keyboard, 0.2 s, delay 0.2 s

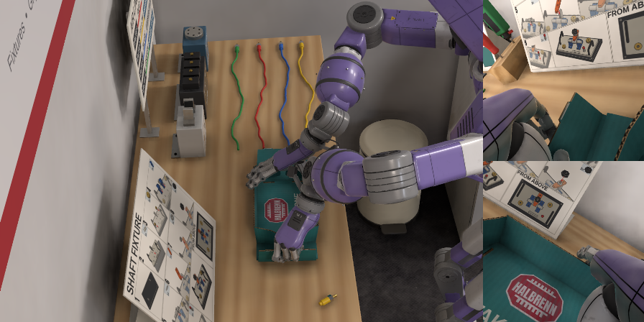R 33 1456 1440, -1 99 -11, -100 -2 -4, 96, tips 15 -37 105, 27 143 97, 4 148 107, -17 145 97. L 26 1459 1221, 0 100 1, 64 -1 77, 0, tips 19 -40 102, 18 -61 104, 6 -44 64, -10 -42 58. Base. Camera 1498, -4 68 73, 100 6 0

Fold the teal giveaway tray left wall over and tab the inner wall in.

R> middle 0 -4 3 L> thumb 0 -4 -1 index 0 3 -2
